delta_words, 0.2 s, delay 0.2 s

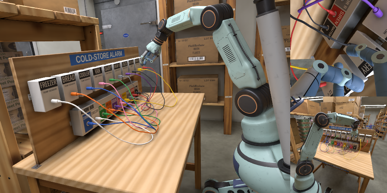R -8 114 1208, -54 82 20, -77 -58 28, 33, tips 0 28 103, 20 11 146, -20 11 147. Base. Camera 371, -2 26 97, 100 8 0

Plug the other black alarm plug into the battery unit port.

R right 85 up 7 near 31 tipaway 0 open 1t500500499i500500500m500500500 B500500500
